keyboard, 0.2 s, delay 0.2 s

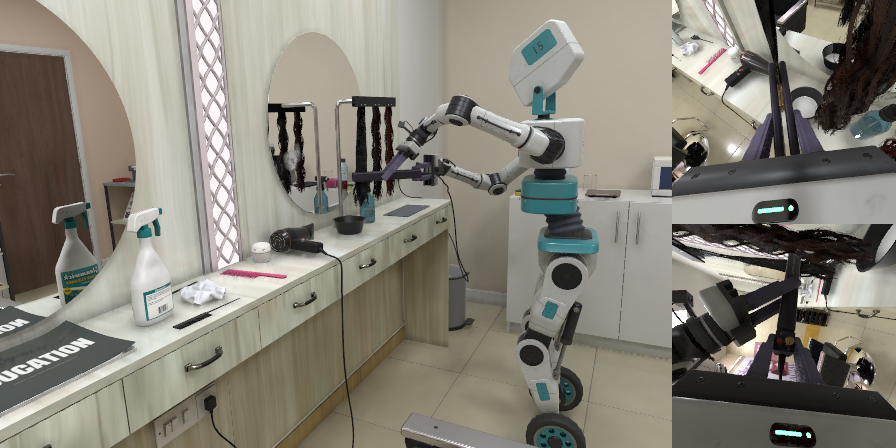R 307 221 1948, -57 -1 -82, -1 100 0, 34. L 177 224 1922, -70 71 -12, -17 0 99, 37. Base. Camera 1332, -1 21 98, 100 5 0

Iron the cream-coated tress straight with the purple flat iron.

R> f11 x34 L> f11 x10
